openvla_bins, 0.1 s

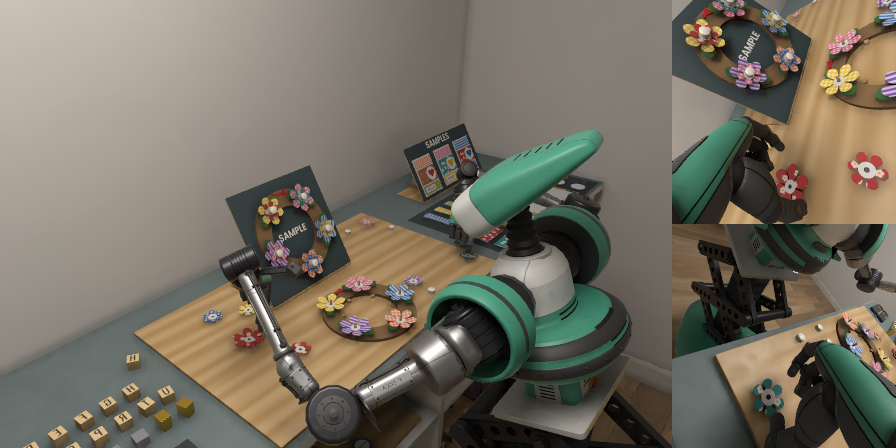R 379 69 1591, 2 90 44, -19 43 -88, 30, tips 16 15 109, 16 78 109, 7 44 74, -10 40 66, -21 39 59. L -162 202 1235, 2 89 45, -3 45 -89, 43, tips 15 -7 125, 15 -87 126, 6 -43 74, -10 -40 66, -22 -40 59. Base. Camera 829, -2 -89 -45

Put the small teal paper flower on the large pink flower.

129 129 128 128 128 128 80 129 129 125 128 127 124 127 128 129 128 128 130 128 128 130 128 128 128 128 128 128 115 128 128 128 128 128 128 128 128 128 128 128 128 128 128 128 128 128 128
